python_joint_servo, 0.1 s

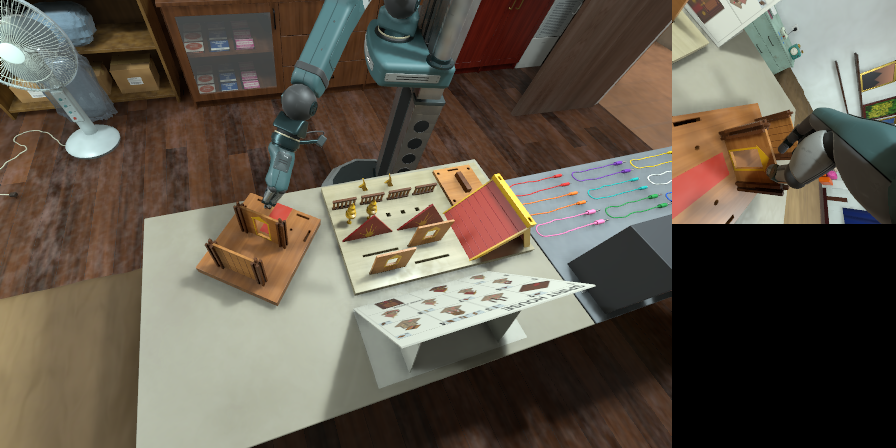R joints -59 57 68 10 -34, 460 643 981, 40 1 -92, 8 100 5, 12, tips 15 28 124, 15 66 125, 6 43 74. Torso joints 708. Base. Camera 368 1110 1588, -10 -54 -84, -100 6 8
arm.servo_j([-1.023, 0.994, 1.186, 0.171, -0.599])
arm.gripper.move(0.012)
arm.move_thumb(0.015, 0.028, 0.124)
arm.move_index(0.015, 0.066, 0.125)
arm.move_middle(0.006, 0.043, 0.074)
torso.move(0.708)
base.move(0.000, 0.000, 0.000)

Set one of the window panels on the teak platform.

arm.servo_j([-1.034, 0.957, 1.258, 0.120, -0.735])
arm.gripper.move(0.011)
arm.move_thumb(0.015, 0.027, 0.124)
arm.move_index(0.015, 0.065, 0.125)
arm.move_middle(0.006, 0.043, 0.075)
